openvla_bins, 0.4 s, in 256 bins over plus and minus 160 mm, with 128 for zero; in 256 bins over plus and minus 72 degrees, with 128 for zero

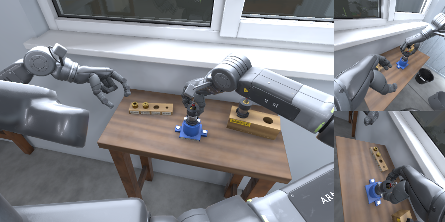R 88 -10 656, 2 71 71, -51 -60 62, 35, tips 15 21 124, 24 72 126, 6 72 125, -10 41 63, -21 39 57. L -150 -40 608, 56 80 22, -60 58 -55, 52, tips 15 -13 124, 24 -80 125, 7 -80 125, -10 -41 66, -22 -39 60. Camera 586, -2 -71 -71

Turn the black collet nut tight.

128 129 128 128 151 150 54 128 129 128 128 127 128 128 127 128 128 128 124 128 129 125 128 128 128 128 128 128 136 128 128 128 128 128 128 128 128 128 128 128 128 128 128 128
